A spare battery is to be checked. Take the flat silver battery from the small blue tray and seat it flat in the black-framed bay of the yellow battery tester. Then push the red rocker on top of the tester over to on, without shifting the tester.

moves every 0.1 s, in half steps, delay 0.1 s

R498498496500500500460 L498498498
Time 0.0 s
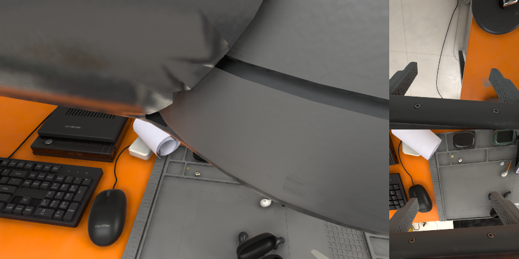C542 R494567337500600500599500484110e511501266 L281567437500600500599500484110e275539369

R509504509500496500460
R524512526500488500460
R537522543500470500500
R544528554500450498500
R545530558500440498460
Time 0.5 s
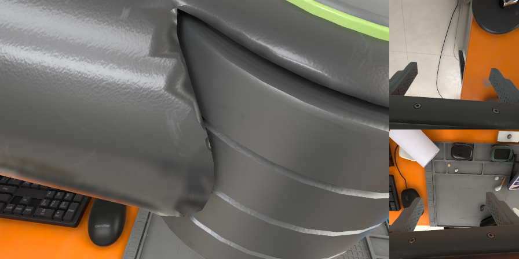C542 R502572346499600500600501507080e507522273 L281567437500600500599500484110e275539369

R545528558500436498460 L498500498
R548528556502434498470
R548528556502436498500
R548530556502436498500
R548534556500436496500
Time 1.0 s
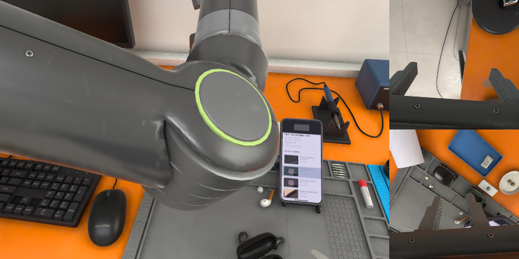C542 R516582364499600500573501569036e500538292 L281567437500600500599500484110e275539369

R544544552500436496500
R538552547502436498500
R533560539502436498500
R528568530502436496500
R520566522502450496500
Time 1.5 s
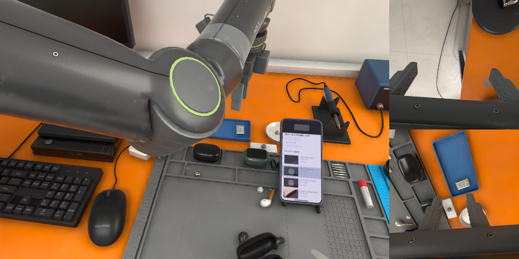C542 R525597375499600500526501597036e492543310 L281567437500600500599500484110e275539369

R515556515502470496500
R509536507500486498500
R504512500500496498500
hold
hold
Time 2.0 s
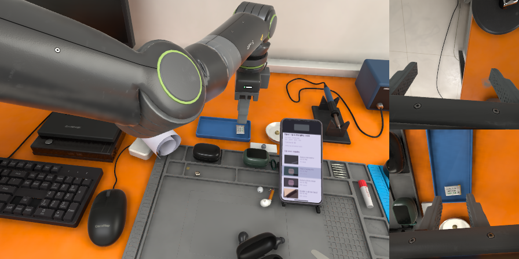C542 R527605378500600500512500599036e489544315 L281567437500600500599500484110e275539369

hold
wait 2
R498496496
hold
R498496496
hold
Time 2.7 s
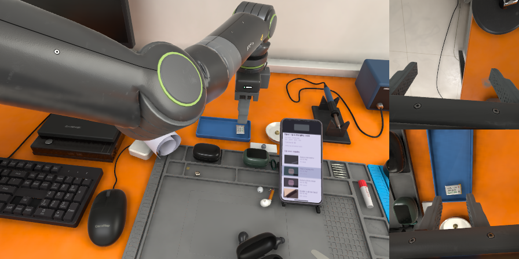C542 R527605378500600500512500599036e489544315 L281567437500600500599500484110e275539369

hold
R498516498500498500500
R496534496
R496538498
R498534498
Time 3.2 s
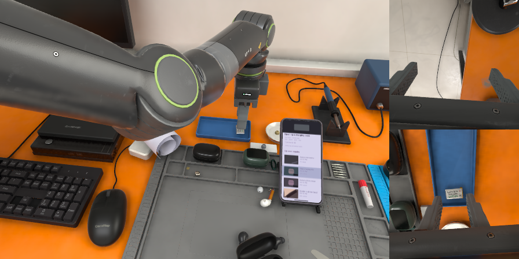C542 R527611377500600500511500599036e487546316 L281567437500600500599500484110e275539369

R498524498
R498514498
R498506498
hold
R498498496500498500500
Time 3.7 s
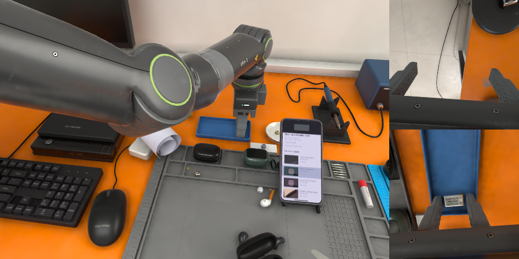C542 R527616377500600500511500599036e486546318 L281567437500600500599500484110e275539369

hold
R498496498
hold
hold
R498496498500500500464
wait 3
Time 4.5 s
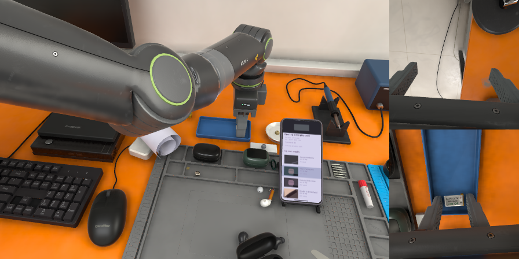C542 R527616377500600500510500599029e486546318 L281567437500600500599500484110e275539369

hold
hold
R498488498
R498468498
R492450499502514500500
R481440507502534500500
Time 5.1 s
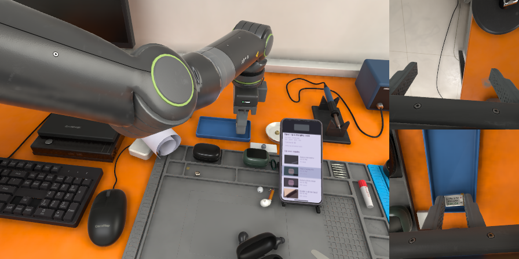C542 R527611378500600500512500599029e488546315 L281567437500600500599500484110e275539369

R469448514500550500500
R454466522500560500500
R443484530500564500500
R443494532500564502500
R443500530500564502500
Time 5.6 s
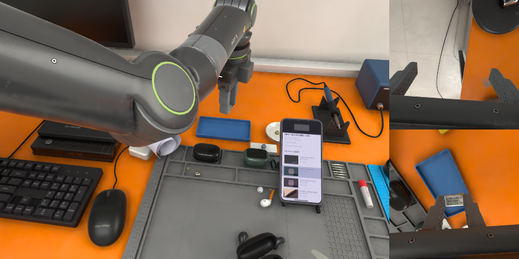C542 R516602384500600500560499580029e485548317 L281567437500600500599500484110e275539369

R441502529500566500500
R441500529500566500500
R443500530500564500500
R443500530500564500500
R443500530502566500500
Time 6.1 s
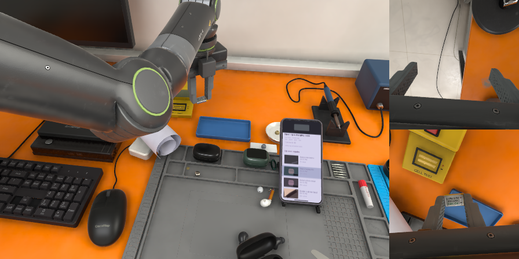C542 R500602392500600500596500529029e476553323 L281567437500600500599500484110e275539369

R446500528502556500500
R450502524500538500500
R465500517500522500500
R483498507
R496498500
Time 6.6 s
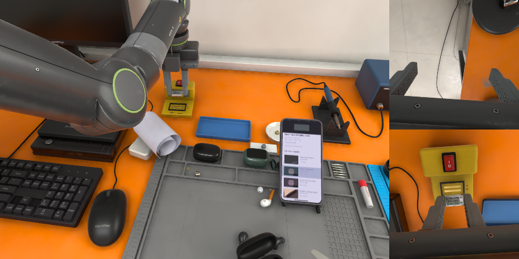C542 R487603399501600500600499491029e469555328 L281567437500600500599500484110e275539369

hold
hold
hold
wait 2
R502500498500502500500
hold
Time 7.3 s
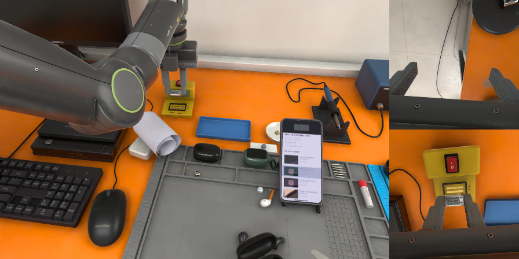C542 R488603399500600500600500490029e469555328 L281567437500600500599500484110e275539369

hold
hold
R500516496
R500536496500498502500
R500540496
R500534498
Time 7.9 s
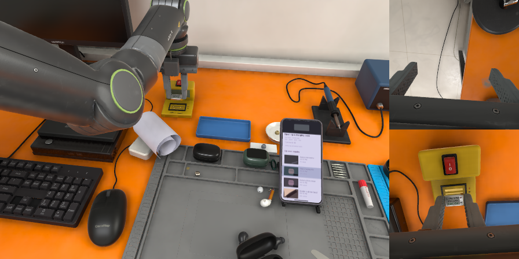C542 R488609399500600500600500491029e468556328 L281567437500600500599500484110e275539369

R498524498
R498512498
R498504496
hold
R500498498
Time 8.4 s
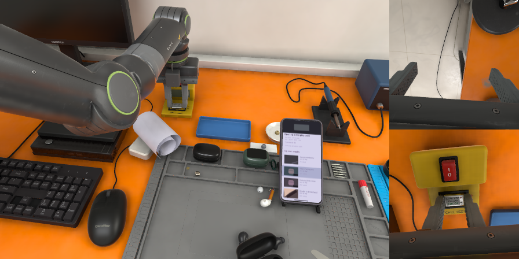C542 R488614399500600500600500491029e467556328 L281567437500600500599500484110e275539369

hold
R500498498500500500515
R500498498500500500508
hold
hold
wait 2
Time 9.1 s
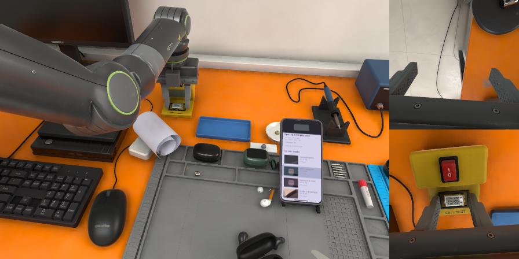C542 R488614399500600500600500491043e467556328 L281567437500600500599500484110e275539369

hold
hold
hold
R500490498
R500482498
R500480496
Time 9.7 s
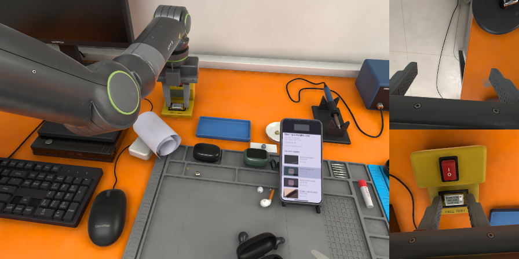C542 R488611399500600500600500491037e467556328 L281567437500600500599500484110e275539369

R498480496
R498488498
hold
hold
R498476498504500498463
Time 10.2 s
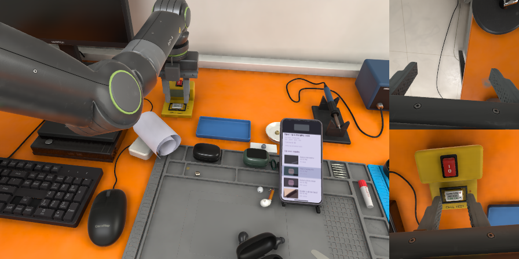C542 R488609399500600500600500491037e468556328 L281567437500600500599500484110e275539369

R500456500510500499500
R501452508516500499500
R502458522522500498500
R503472538526500498500
R504488546528500498500
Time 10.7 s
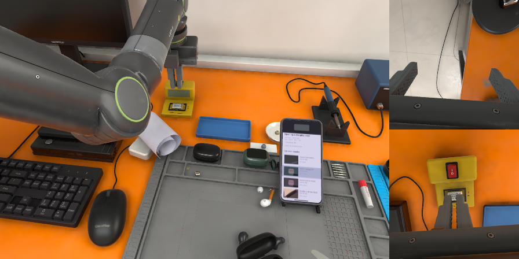C542 R488599406502598520600500491000e471556324 L281567437500600500599500484110e275539369

R504496550526500496500
R504500548524500498500
R503508534516500499500
R501520518
R499520510
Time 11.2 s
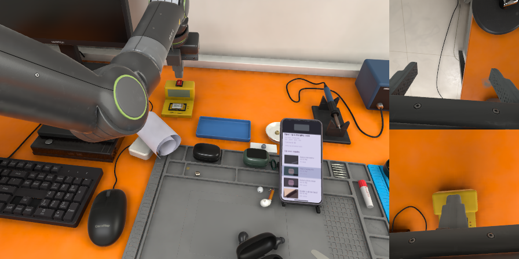C542 R489601416503594533600500491000e470556326 L281567437500600500599500484110e275539369

R500512506
R500504502
R500500498
R500486498
R500476498
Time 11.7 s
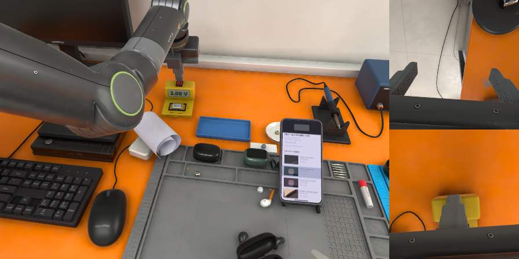C542 R489602417503594534600500491000e469556327 L281567437500600500599500484110e275539369

R500482498
hold
hold
R500478496502500500540
R499458490502500500540
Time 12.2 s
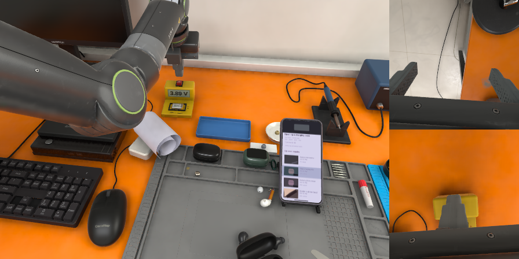C542 R489598417503594534600500491000e470555327 L281567437500600500599500484110e275539369

R498446472500500500540
R496440455500500500540
R494440447500500500540
R496446446498500500540
R498456456498500500540
